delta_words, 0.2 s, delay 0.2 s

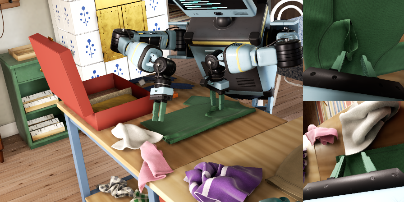R -56 721 1583, -23 86 -46, -47 31 82, 45. L 201 767 1758, -2 100 4, -50 -4 86, 45. Base. Camera 791, -4 38 93, 99 11 0

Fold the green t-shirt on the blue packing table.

R left 16 up 5 away 29 tipaway 8 tipleft 5 close 1 L left 17 up 10 away 31 tipright 2 B500500500
